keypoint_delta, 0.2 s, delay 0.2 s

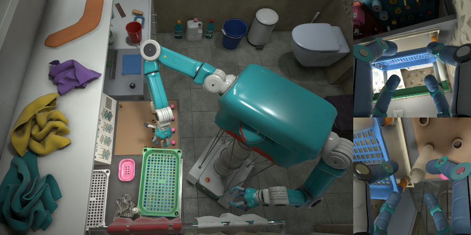R -59 1152 396, -6 96 -26, 84 19 51, 48, tips 0 -30 123, 30 0 123, 0 31 123, -30 0 123. L 287 1120 98, -65 76 1, 39 34 -85, 50, tips 0 32 123, 32 0 123, 0 -32 123, -32 0 123. Base. Camera 1316, 1 91 42, 100 -1 0

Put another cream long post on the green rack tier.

R501558499525506515473494483t500514500i484500500m500485500r515500500 L500500500501502496498499504t500500500i500500500m500499500r501500500 B500500500
